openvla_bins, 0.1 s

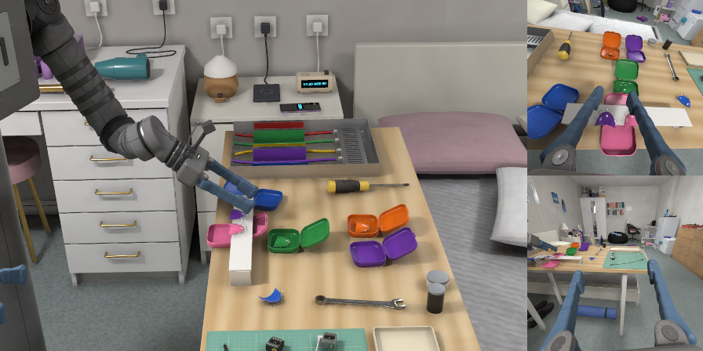R -418 194 1247, 100 2 6, 5 31 -95, 124. L -35 48 1655, 84 51 18, -10 48 -87, 48. Camera 1695, -3 -88 -47

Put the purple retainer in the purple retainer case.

128 128 128 128 128 128 255 125 128 131 127 129 123 98
